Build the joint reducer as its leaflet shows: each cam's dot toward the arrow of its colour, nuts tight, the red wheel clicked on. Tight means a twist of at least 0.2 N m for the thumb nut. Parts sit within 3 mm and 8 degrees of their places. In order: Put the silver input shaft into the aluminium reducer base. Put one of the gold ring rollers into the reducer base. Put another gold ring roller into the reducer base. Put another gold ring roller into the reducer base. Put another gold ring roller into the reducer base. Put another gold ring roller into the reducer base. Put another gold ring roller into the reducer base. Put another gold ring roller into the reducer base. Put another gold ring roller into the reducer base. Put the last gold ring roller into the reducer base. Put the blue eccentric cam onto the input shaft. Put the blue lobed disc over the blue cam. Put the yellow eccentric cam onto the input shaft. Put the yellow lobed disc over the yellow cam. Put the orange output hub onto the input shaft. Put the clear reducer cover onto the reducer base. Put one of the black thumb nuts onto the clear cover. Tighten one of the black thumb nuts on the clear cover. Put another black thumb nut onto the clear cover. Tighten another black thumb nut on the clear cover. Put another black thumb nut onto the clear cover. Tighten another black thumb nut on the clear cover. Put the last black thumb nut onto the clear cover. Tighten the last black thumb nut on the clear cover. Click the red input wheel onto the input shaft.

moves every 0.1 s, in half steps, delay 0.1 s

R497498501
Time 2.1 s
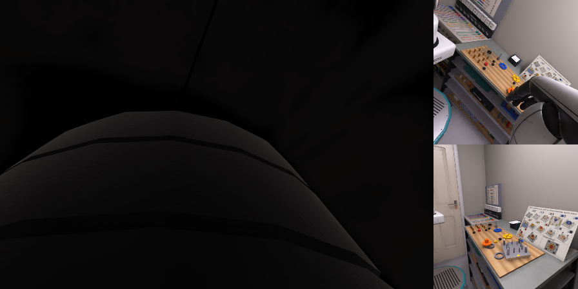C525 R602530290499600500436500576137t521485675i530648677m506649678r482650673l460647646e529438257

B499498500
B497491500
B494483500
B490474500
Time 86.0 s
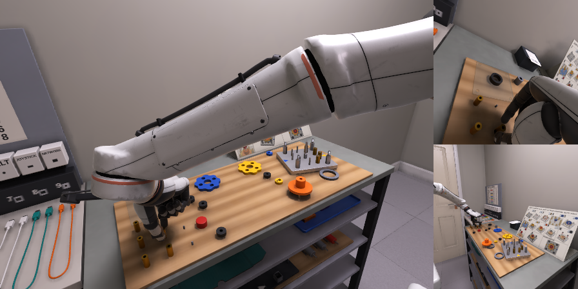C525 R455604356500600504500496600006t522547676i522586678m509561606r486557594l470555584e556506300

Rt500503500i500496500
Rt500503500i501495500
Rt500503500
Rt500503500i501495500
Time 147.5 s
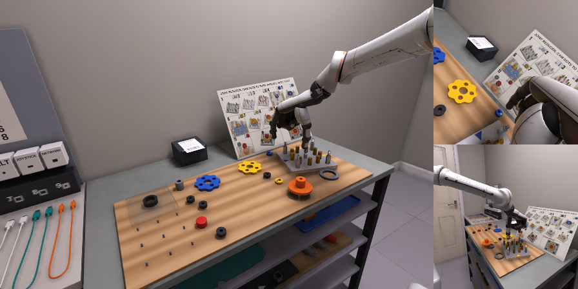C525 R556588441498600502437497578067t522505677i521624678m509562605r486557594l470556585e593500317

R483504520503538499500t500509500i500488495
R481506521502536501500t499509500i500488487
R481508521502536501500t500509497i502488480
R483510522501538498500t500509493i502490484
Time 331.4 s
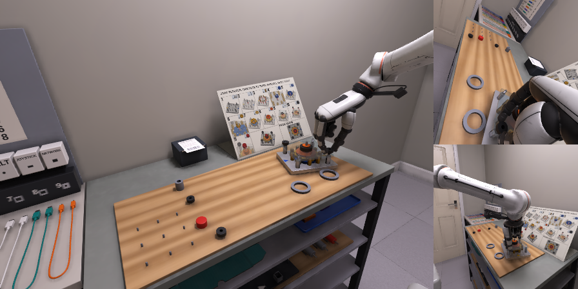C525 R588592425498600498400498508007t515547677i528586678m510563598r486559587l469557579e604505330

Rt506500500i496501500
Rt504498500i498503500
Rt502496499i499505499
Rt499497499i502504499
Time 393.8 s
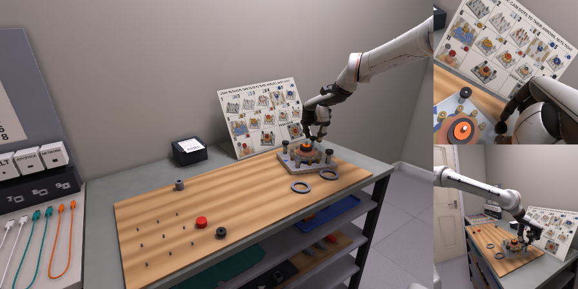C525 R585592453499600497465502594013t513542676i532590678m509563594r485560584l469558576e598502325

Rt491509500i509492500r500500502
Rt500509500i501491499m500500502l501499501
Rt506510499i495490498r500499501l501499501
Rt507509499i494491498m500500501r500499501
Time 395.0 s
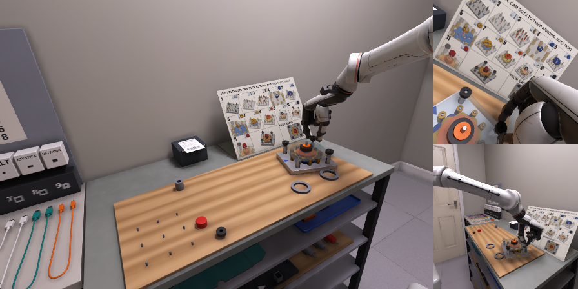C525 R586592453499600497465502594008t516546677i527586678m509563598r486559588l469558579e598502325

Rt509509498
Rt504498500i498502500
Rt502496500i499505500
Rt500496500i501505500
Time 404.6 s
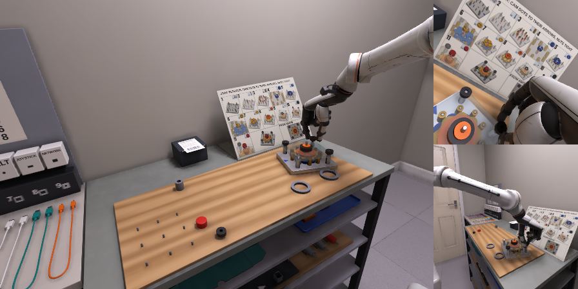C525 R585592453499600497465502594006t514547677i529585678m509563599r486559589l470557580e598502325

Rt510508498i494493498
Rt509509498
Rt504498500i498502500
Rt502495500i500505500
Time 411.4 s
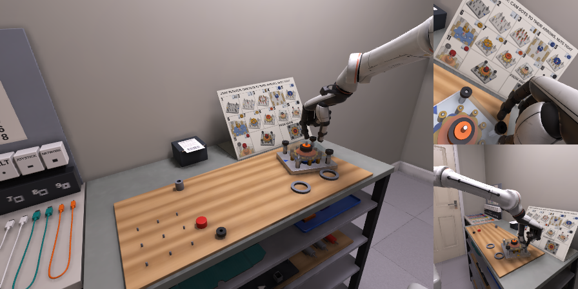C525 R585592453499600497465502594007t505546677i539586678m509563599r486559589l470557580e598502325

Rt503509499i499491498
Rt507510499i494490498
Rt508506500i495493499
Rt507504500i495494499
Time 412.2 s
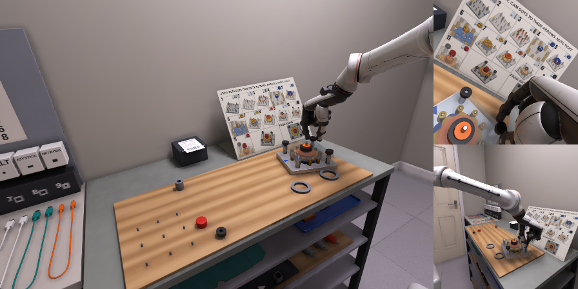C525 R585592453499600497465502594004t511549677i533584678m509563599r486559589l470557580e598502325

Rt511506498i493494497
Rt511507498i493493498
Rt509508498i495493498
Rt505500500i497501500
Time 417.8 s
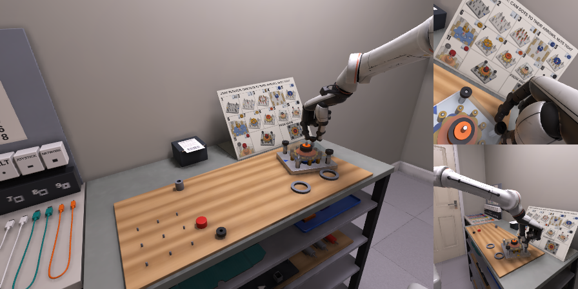C525 R585592453499600497465502594000t507551677i536581678m509563599r486559589l470557580e598502325

Rt511504498i494496497
Rt511504498i493495497
Rt512505498i493494497
Rt511506498i493493498
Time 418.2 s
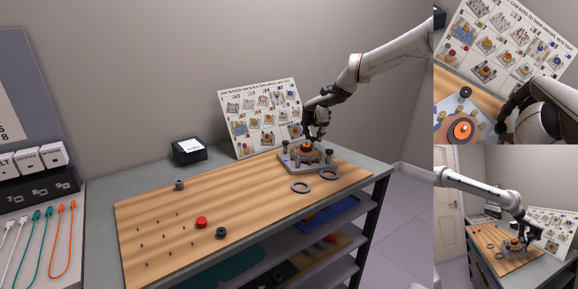C525 R585593453499600497465502594006t514547676i529585678m509563599r486559589l470557580e598502325

Rt511508498i495493498
Rt506500500i496501500
Rt503498500i498503500
Rt501496500i499505500
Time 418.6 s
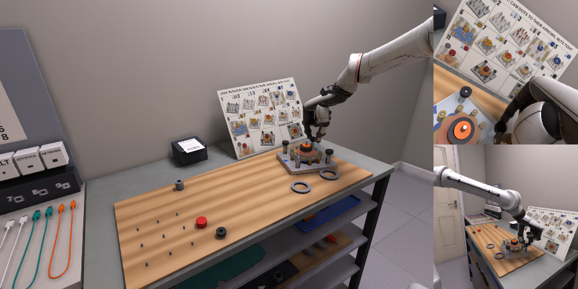C525 R586593453499600497465502594011t521544677i522588678m509563599r486559589l470557580e598502325

Rt499497500i502504500
Rt492499500i508501500
Rt485504500i514497500
Rt483508500i515492500
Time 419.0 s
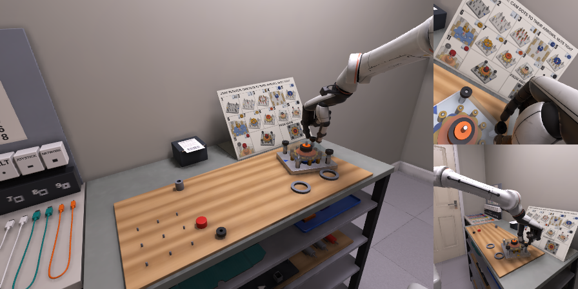C525 R585593453499600497465502594014t514542677i530590678m509563599r486559589l470557580e598502325

Rt489509499i510492499
Rt498509499i503491499
Rt505510499i497491498
Rt508509499i495491498
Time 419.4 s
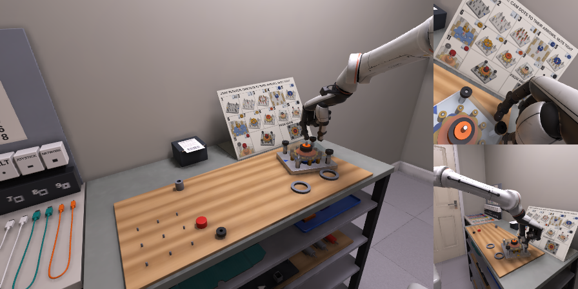C525 R585593453499600497465502594000t505552676i539580678m509563599r486559589l470557580e598502325

Rt507505500i495494498
Rt507504500
Rt509503500i495495498
Rt510503499i494495498
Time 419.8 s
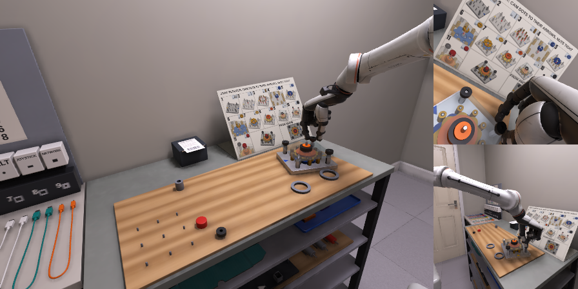C525 R585592453499600497465502594000t507552677i536582678m509563599r486559589l470557580e598502325

Rt512503498i493495497
Rt512504498i492495497
Rt512506498i492494497
Rt511507498i494493498
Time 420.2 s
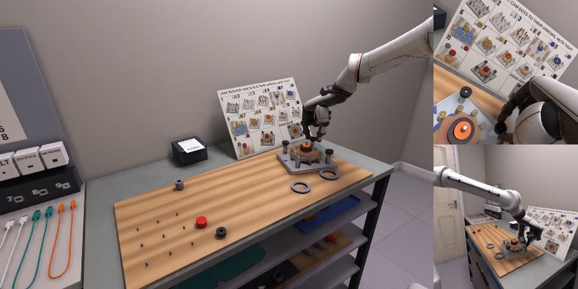C525 R585593453499600497465502594007t516546677i527586678m509563599r486559589l470557580e598502325

Ri496492498
Rt504499499i498502500
Rt502496500i499505500
R499498497
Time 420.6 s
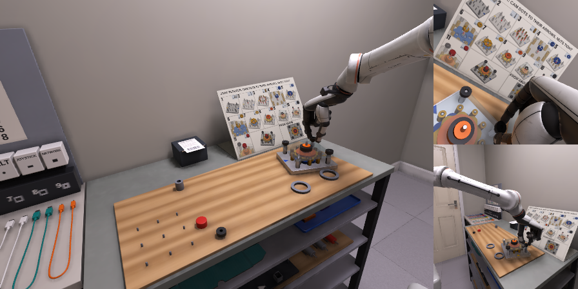C525 R586593453499600497465502594011t521543677i523588678m509563599r486559589l470557580e598502325

Rt495498500i505503500
Rt488502500i512499500
Rt483506500i516494500
Rt485509500i513492500
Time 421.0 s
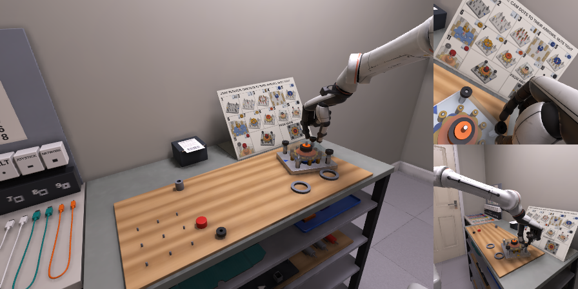C525 R585593453499600497465502594012t511543677i534589678m509563599r486559589l470557580e598502325

Rt494509499i506491499
Rt502510499i498491498
Rt508510499i495490498
Rt508506500i495493499
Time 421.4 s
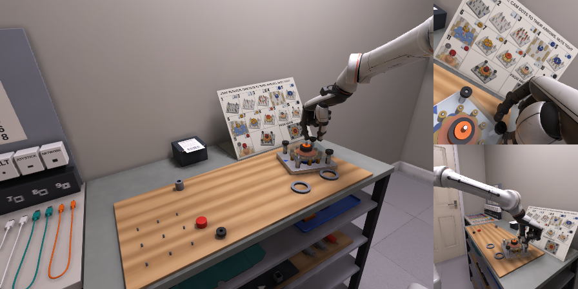C525 R585593453499600497465502594000t506553676i539580678m509563599r486559589l470557580e598502325

Rt508504500i496494499
Rt508503499i495495497
Rt509503499i494495497
Rt510503498i493495497
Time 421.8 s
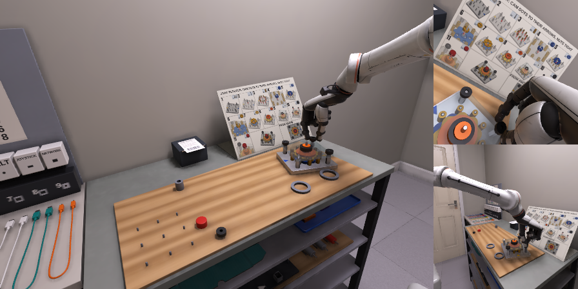C525 R585593453499600497465502594001t509550677i535583678m509563599r486559589l470557580e598502325

Rt511504498i493495497
Rt512505498i493494498
Rt511507498i493493498
Rt510508498i495493498
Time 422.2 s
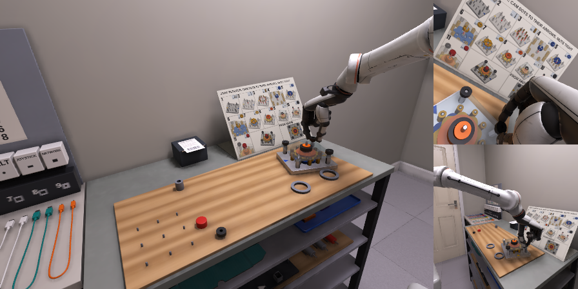C525 R586593453499600497465502594008t517545677i526586679m509563599r486559589l470557580e598502325

R499498497t505500500i496501500
Rt503497500i499504500
Rt501496500i499505500
Rt498497499i503504499
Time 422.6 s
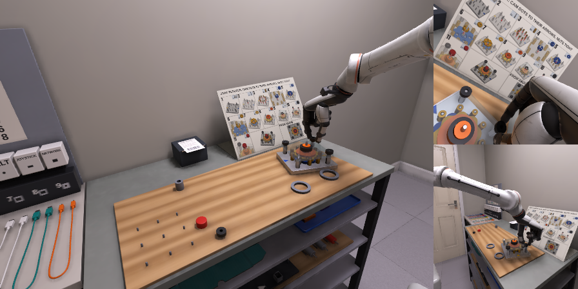C525 R585593453499600497465502594013t522542677i522589678m509563599r486559589l470557580e598502325

Rt490500500i509501500
Rt484505500i515496500
Rt484508500i515492500
Rt491509499i509491499
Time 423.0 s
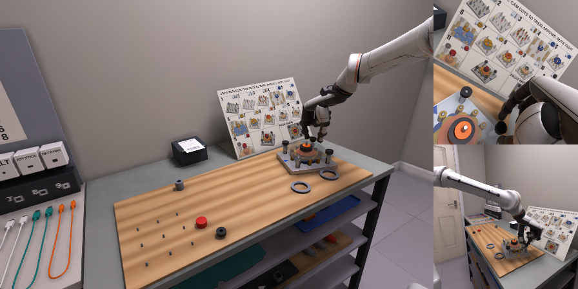C525 R585593453499600497465502594009t507545677i537587678m509563599r486559589l470557580e598502325

Rt499509499i501491499
Rt506510499i496491498
Rt507509499i494491498
Rt507504500i495494498
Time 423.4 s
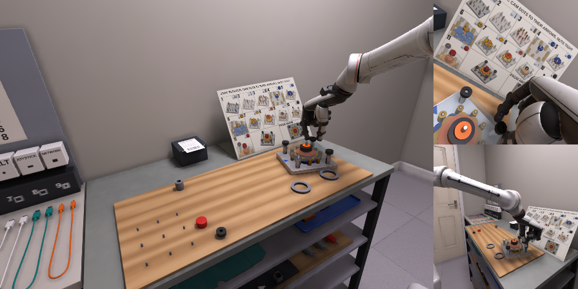C525 R585593453499600497465502594000t506553676i538580678m509563599r486559589l470557580e598502325

Rt508503500
Rt509503499i495495498
Rt510503499i494496498
Rt511504498i492496497
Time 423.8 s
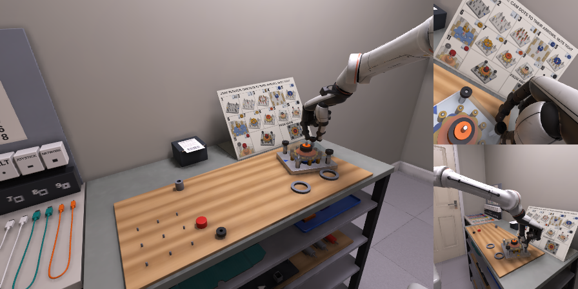C525 R585593453499600497465502594002t509550677i534583678m509563599r486559589l470557580e598502325

Rt512505498i492495497
Rt512506498i493494497
Rt511507498i495493498
Ri497492498
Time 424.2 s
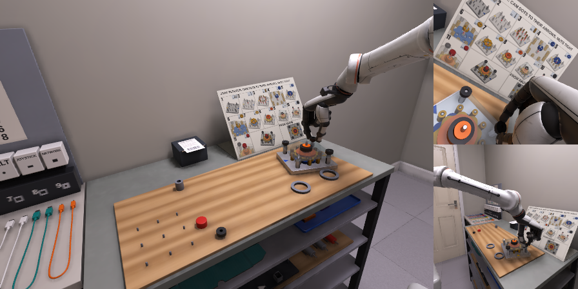C525 R586593453499600497465502594008t519545677i524586678m509563599r486559589l470557580e598502325

Rt504498500i498502500
Rt502495500i499505500
Rt500496500i501505500
Rt493498500i507503500
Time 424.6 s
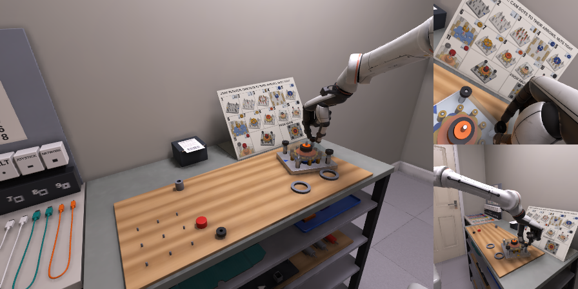C525 R585593453499600497465502594014t522541677i522590678m509563599r486559589l470557580e598502325

Rt486503500i513498500
Rt483507500i516493500
Rt488509500i512491500
Rt496509499i504491499
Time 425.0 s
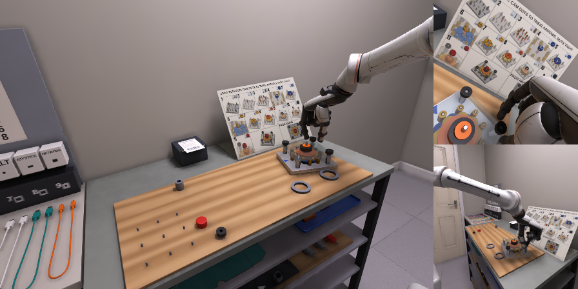C525 R585593453499600497465502594006t504546677i539585678m509563599r486559589l470557580e598502325

Rt504510499i497491498
Rt507510499i494491498
Rt507505500i495494499
Rt508504500
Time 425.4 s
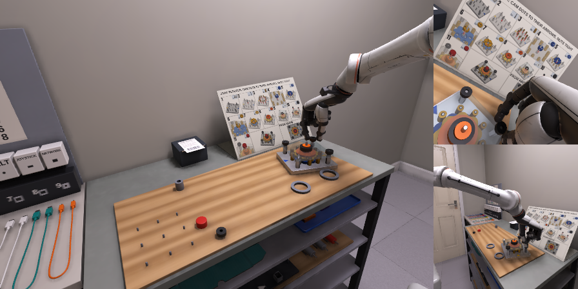C525 R585593453499600497465502594000t506553677i537581678m509563599r486559589l470557580e598502325

Rt509503499i496495498
Rt510503499i495495498
Rt511504498i493496497
Rt511504498i492495497
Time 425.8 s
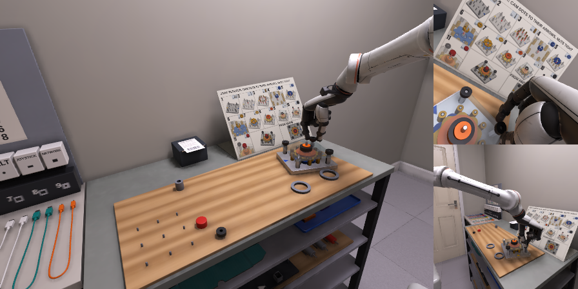C525 R585593453499600497465502594003t510549677i533584679m509563599r486559589l470557580e598502325

Rt512506498i492494497
Rt511507498i493493498
Rt510508498
Rt505499500i497501500
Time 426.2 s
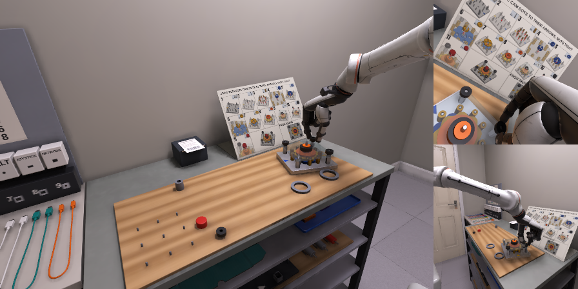C525 R586593453499600497465502594008t520545677i523586678m509563599r486559589l470557580e598502325

Rt502496500i499504500
Rt501496499i500505499
Rt496497499i504503499
Rt489501500i511500500
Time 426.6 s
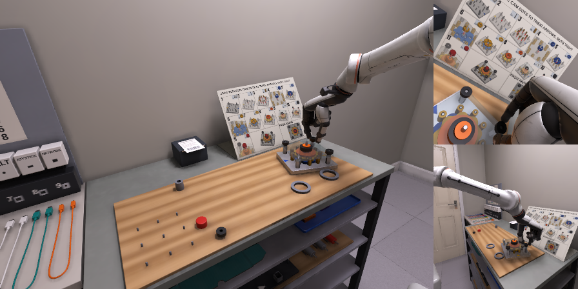C525 R585593453499600497465502594015t521541676i523590678m509563599r486559589l470557580e598502325

Rt483506500i515495500
Rt485509500i515492500
Rt492509500i507492500
Rt501509499i500491499
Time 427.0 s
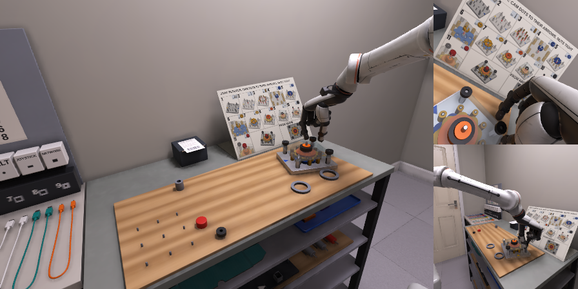C525 R585593453499600497465502594004t503548677i541584678m509563599r486559589l470557580e598502325

Rt507510499i495490498
Rt509506500i495493499
Ri495494498
Rt508503500i495495498
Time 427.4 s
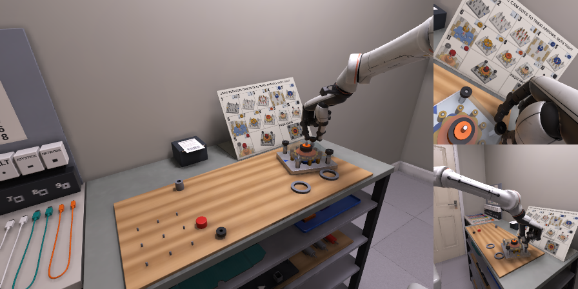C525 R585593453499600497465502594000t507552677i537581679m509563599r486559589l470557580e598502325

Rt509503499i495495497
Rt511503498i494495497
Rt512504498i493495497
Rt512505498i492494497
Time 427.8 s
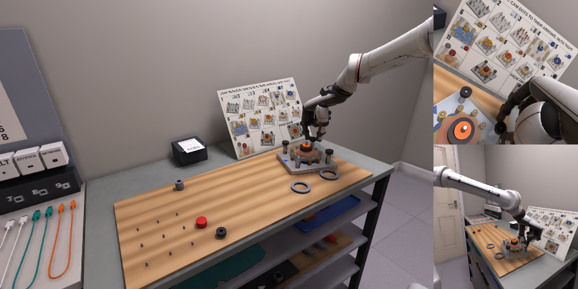C525 R585593453499600497465502594005t512548676i532585678m509563599r486559589l470557580e598502325

Rt511506498i493493498
Rt510508498i495492498
Rt505500500i496501500
R499498497t503498500i498503500
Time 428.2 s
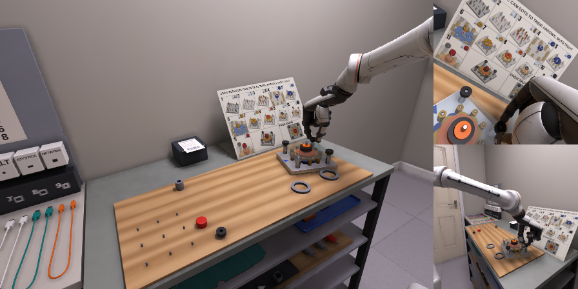C525 R586593453499600497465502594009t521545677i523587678m509563599r486559589l470557580e598502325

Rt502496500i499505500
Rt499497500i502504500
Rt492499500i508501500
Rt485504500i514497500
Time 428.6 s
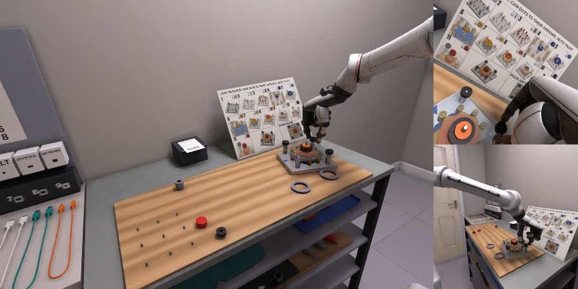C525 R585593453499600497465502594015t519541677i525591678m509563599r486559589l470557580e598502325

Rt483508500i515492500
Rt489509499i510492499
Rt498509499i503491499
Rt505510499i497491498
